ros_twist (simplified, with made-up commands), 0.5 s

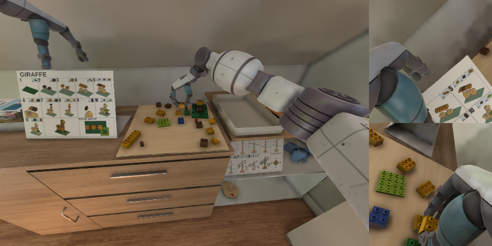R 868 161 927, -1 -1 -100, -7 100 -1, 25, tips 21 34 153, 29 79 155, 5 80 154. L 668 547 1167, 0 0 -100, -100 0 0, 119, tips 21 14 152, 30 -130 154, 6 -130 154. Base. Camera 262 17 1250, 79 16 -59, 20 -98 0

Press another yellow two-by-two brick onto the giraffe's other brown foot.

right_twist: {linear: {x: 0.058, y: -0.179, z: -0.012}, angular: {x: -0.01, y: -0.01, z: 0.14}}
right_gripper: {position: 0.011}
right_thumb: {thumb_x: 0.000, thumb_y: 0.000, thumb_z: 0.000}
right_index: {index_x: 0.000, index_y: 0.000, index_z: 0.000}
right_middle: {middle_x: 0.000, middle_y: 0.000, middle_z: 0.000}
left_twist: {linear: {x: 0.000, y: 0.000, z: 0.000}, angular: {x: 0.00, y: 0.00, z: 0.00}}
left_gripper: {position: 0.119}
left_thumb: {thumb_x: 0.000, thumb_y: 0.000, thumb_z: 0.000}
left_index: {index_x: 0.000, index_y: 0.000, index_z: 0.000}
left_middle: {middle_x: 0.000, middle_y: 0.000, middle_z: 0.000}
cmd_vel: {linear: {x: 0.000, y: 0.000}, angular: {z: 0.000}}
